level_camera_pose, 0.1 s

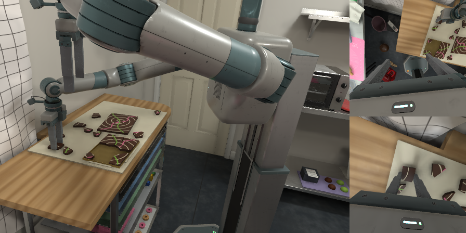R -463 606 978, 0 100 0, 6 0 100, 43. L -265 222 707, 0 100 0, -14 0 99, 128. Base. Camera 634, 4 40 92, 100 -10 0
R384652495500600500506500600043 L434555427500600500486500599128 B500500500

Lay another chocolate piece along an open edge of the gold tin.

R384649495500600500506500600039
